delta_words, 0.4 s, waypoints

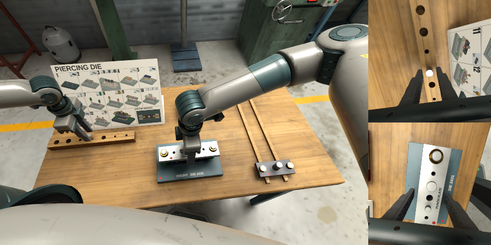R 19 584 261, 0 100 0, 12 0 -99, 76. L -406 619 353, 0 100 0, -12 0 99, 34. Base. Head 12 56. Camera 690, 0 83 56, 100 0 0

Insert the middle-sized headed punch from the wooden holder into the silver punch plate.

R near 1 tipaway 0 L down 1 near 1 tipaway 0 close 34 B500500500
